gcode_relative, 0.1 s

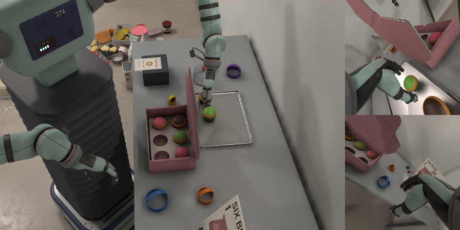R 436 -148 1010, 6 4 -100, 80 60 7, 55, tips 13 5 105, 18 73 106, 3 73 106. L 381 371 921, -1 0 -100, -63 77 0, 64, tips 13 -1 105, 18 -78 105, 3 -78 105. Base. Camera 969 -377 1880, -48 46 -75, 71 71 -2

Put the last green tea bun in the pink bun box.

T1 G91 G1 X0.0 Y0.0 Z0.0 A0.0 B0.0 C0.0 S55.3
T2 G91 G1 X7.5 Y-3.4 Z-8.8 A0.1 B0.2 C-1.0 S65.0
